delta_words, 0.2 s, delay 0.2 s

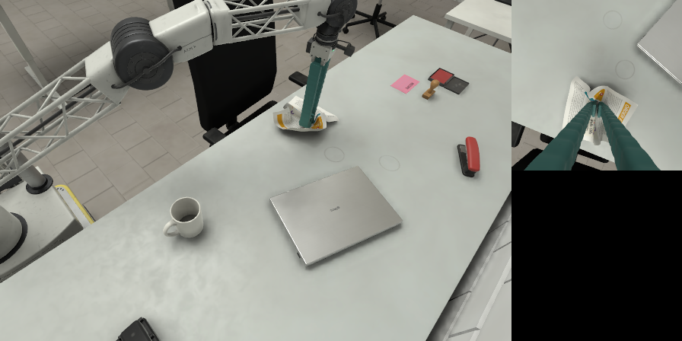R 221 759 830, 0 100 0, -51 0 -86, 1. Camera 1535, 3 79 61, 100 -4 0

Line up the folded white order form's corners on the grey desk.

R left 3 up 27 near 4 tipaway 0 close 1
